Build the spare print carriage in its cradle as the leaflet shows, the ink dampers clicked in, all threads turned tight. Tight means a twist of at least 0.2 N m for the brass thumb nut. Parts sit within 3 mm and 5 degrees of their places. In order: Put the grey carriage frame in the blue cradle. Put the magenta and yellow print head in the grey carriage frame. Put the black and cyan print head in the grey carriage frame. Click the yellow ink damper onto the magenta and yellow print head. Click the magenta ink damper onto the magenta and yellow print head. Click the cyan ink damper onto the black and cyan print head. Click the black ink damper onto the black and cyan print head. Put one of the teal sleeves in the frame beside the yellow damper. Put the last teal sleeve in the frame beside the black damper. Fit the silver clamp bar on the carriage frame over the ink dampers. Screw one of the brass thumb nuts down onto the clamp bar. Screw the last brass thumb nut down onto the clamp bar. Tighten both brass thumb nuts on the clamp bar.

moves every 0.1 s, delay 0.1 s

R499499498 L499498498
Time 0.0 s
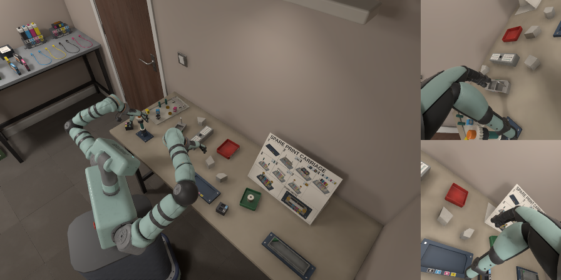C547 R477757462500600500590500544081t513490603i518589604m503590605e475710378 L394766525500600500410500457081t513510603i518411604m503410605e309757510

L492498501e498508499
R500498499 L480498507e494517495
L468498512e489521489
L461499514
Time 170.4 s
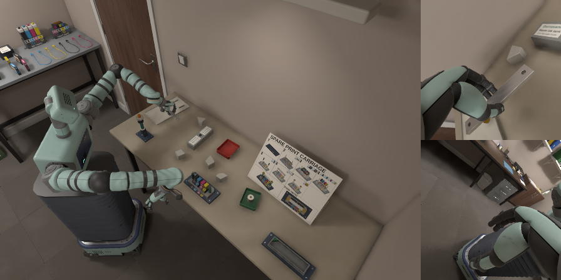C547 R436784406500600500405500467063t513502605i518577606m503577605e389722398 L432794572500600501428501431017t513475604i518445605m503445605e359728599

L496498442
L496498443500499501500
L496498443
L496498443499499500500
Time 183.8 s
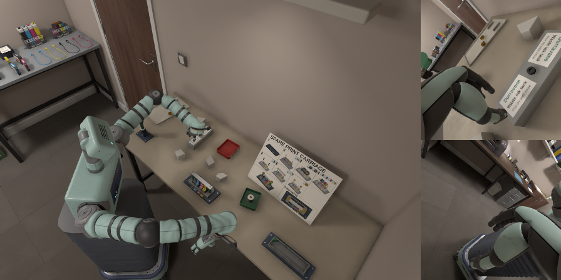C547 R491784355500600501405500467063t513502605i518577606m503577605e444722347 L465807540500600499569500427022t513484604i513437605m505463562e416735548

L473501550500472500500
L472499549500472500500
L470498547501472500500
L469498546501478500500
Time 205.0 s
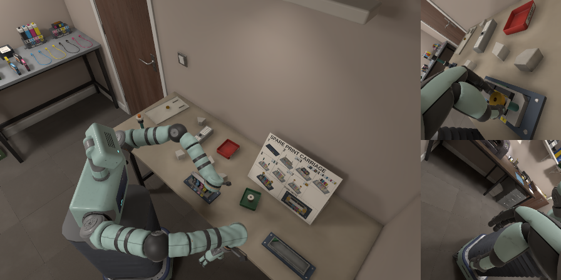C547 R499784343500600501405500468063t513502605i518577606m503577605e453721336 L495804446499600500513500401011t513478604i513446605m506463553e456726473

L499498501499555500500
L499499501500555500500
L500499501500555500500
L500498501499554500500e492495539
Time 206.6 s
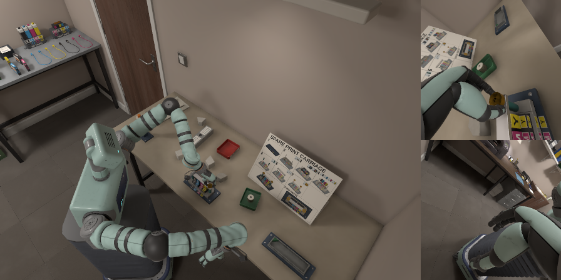C547 R499784343500600501405500468063t513502605i518577606m503577605e453721336 L496804446500600500404500528011t513478604i513445605m506463553e446723512

Lt500493498i501507498e502518509
L499498500t500499500i500501500
L499497500500497500500t500501500i500499500
L499496500500490500500t500502500i500499500
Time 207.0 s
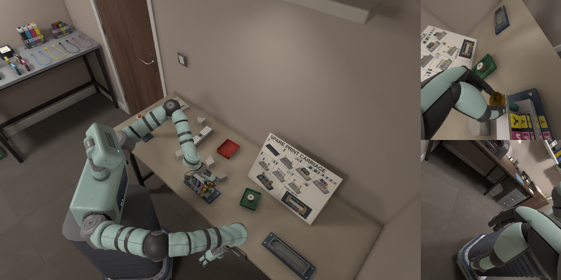C547 R499784343500600501405500468063t513502605i518577606m503577605e453722336 L496804446500600500403500526013t513479605i513444606m506463553e446727514

L499496500500477500500t500502500i500498500
L498497500500461500500t500502500i500497500
L499497500500449500500t500505500i500493500m500500503
L499498500501445500500t500504500i500495500m500500505
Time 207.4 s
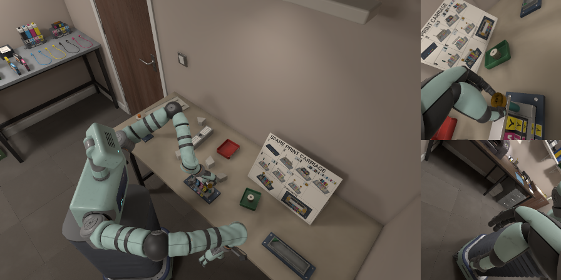C547 R499784343500600500405500468063t513502605i518577606m503577605e453722336 L496803446500600500404499472018t513482605i513440606m506463554e451725503

L498499500501445500500t500502500m500501506
L498499500501445500500m500500505
L498498500501445500500m500500504
L498498500501445500500
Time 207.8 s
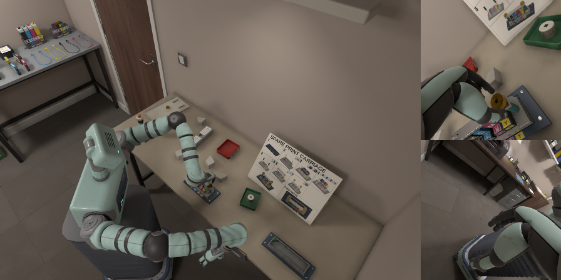C547 R500784343500600501405500468063t513502605i518577606m503577605e453722336 L496803446499600500458500409022t513484605i513437606m506463561e456726485

L498499500500445500500
L498499500500445499500
L498499500501446500500
L499498501500446500500
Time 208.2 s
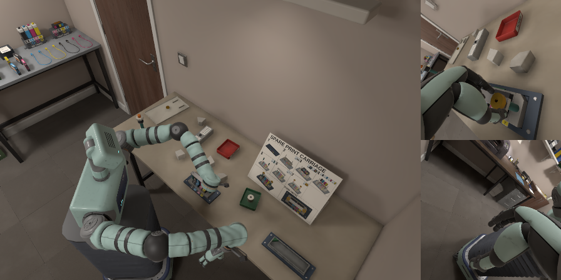C547 R500784343500600501405500468063t513502605i518577606m503577605e453722336 L495803446499600500541500409022t513484605i513437606m506463562e458733475

L499499501500446500500m500500501
L499499501500446500500
L498499501500446499500e505527515
L498499501500446499500
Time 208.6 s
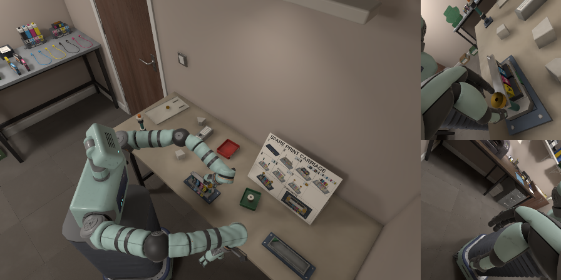C547 R500784343500600501405500468063t513502605i518577606m503577605e453721336 L495802445500600500595500469022t513484605i513437606m506464562e460743477

L498500502500446500500
L498500502499446500500
L499499502499446499500
L499498501500445499500
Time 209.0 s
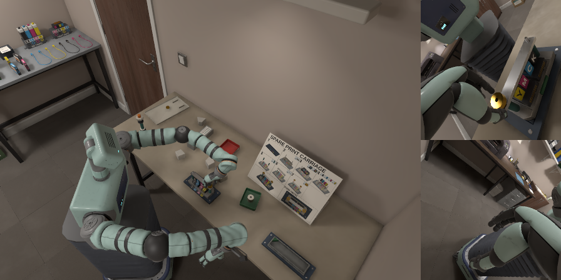C547 R500784343500600501405500468063t513502605i518577606m503577605e453721336 L496803446500600500587500550022t513484605i513437606m506463563e458755496

L499498500500445500500
L499499500499445500500
L499499500499445499500e476531536
L499498500500445498500
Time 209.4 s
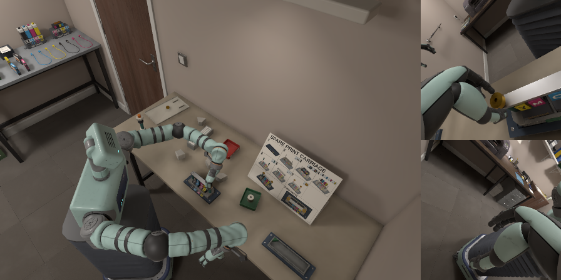C547 R499784343500600501405500468063t513502605i518577606m503577605e453722336 L496803446500600501519499598022t513484605i513437606m506463563e449768515

L499499500500445499500e478524522
L499501500499445500500
L499501499498456499500
L499499498499478499500
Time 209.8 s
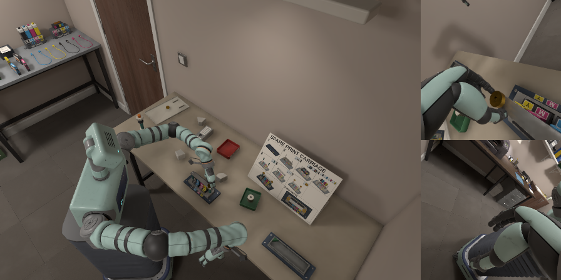C547 R499784343500600501405500468063t513502605i518577606m503577605e453721336 L496804446501600500445500584022t513484605i513437606m506463563e441776523

hold
hold
hold
L498499500t500495500i500506500
L498499500499500501500
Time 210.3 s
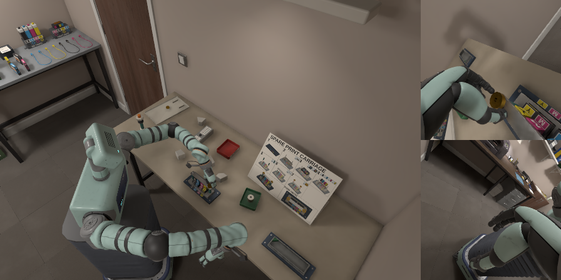C547 R500784343500600501405500468063t513502605i518577606m503577605e453722336 L496804446500600500441500581021t513484605i513437606m506463563e441776523

L498499500t500495500i500507500
L499499500500501500500t500495500i500507500
Lt500495500i501507500
Lt500498499i501504499
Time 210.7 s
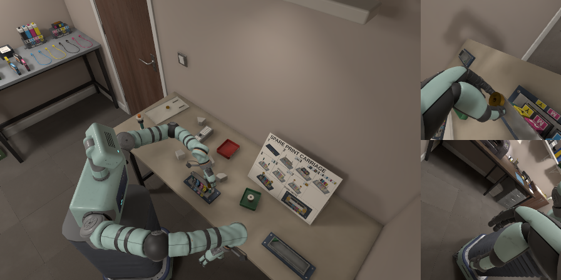C547 R499784343500600501405500468063t513502605i518577606m503577605e453722336 L496804446500600500441500581013t513479605i513444606m506463563e441776523

Lt500493498i501508497m500500498
L499499500500502500500t501488497i502512496m500500497
L498498500500508500500t501487497i502513496
L498498500500518500500i502513496m500500497
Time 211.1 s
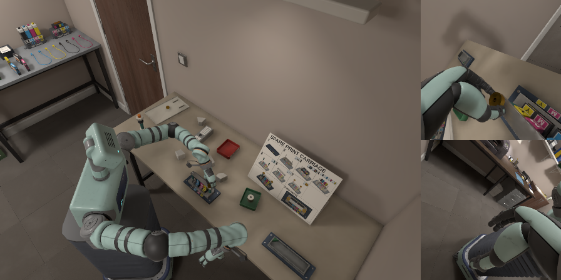C547 R499784343500600501405500468063t513502605i518577606m503577605e453722336 L496804446500600500446500584011t513478604i513445606m506463560e441776522

L498499500500534500500
L498499500500548500500m500500497
L499498499500554500500
L499498499500555500500
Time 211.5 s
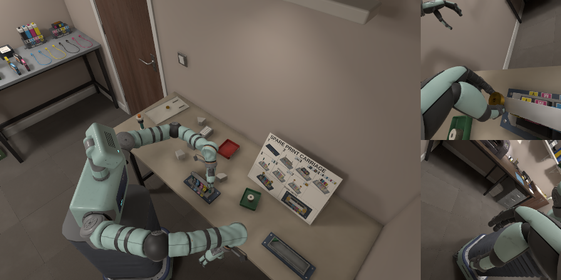C547 R499784343500600501405500468063t513502605i518577606m503577605e453721336 L496804446499600500508500600011t513478605i513445606m506463557e447771516

L498499500500556499500m500500497
L498499500500556499500
L498498500500556499500
L498498500500555499500m500499498
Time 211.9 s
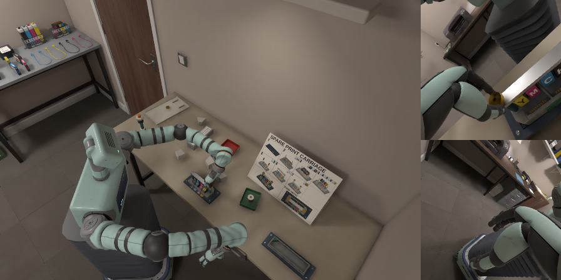C547 R500784343500600501405500468063t513502605i518577606m503577605e453721336 L495804446500600500581500559011t514478605i513445605m506463554e457757499

L498499500500555499500
L498498500500556499500
L498498501501556499500
L498499501501556499500
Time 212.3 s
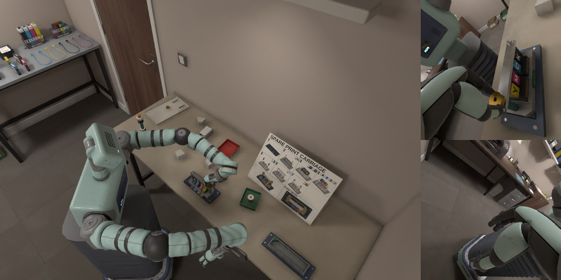C547 R500784343500600501405500468063t513502605i518577606m503577605e453721336 L495804445500600499598500479012t514478605i513445606m506462553e460745479

L498499501501556499500
L498499502501556499500
L499499502501557500500e496482499
L499499502500557500500
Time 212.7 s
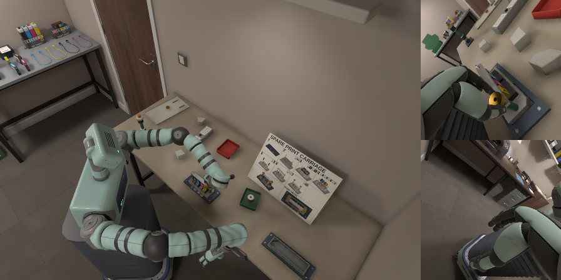C547 R499784343500600501405500468063t513502605i518577606m503577605e453721336 L495804446500600500549500413012t514478605i513445606m506462553e459735475

L499498501500556500500
L499498501500555500500
L499499501500555500500
L499499501499554500500e494490531
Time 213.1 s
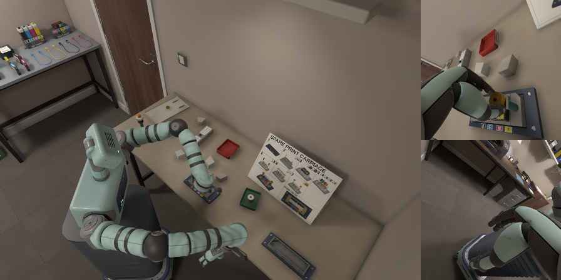C547 R499784343500600501405500468063t513502605i518577606m503577605e453722336 L495804446500600500466500406012t514478605i513445606m506462553e456727483

L499498501499554500500t499488497
L499499500499554500500
L499499500500555500500
L499498500500551500500
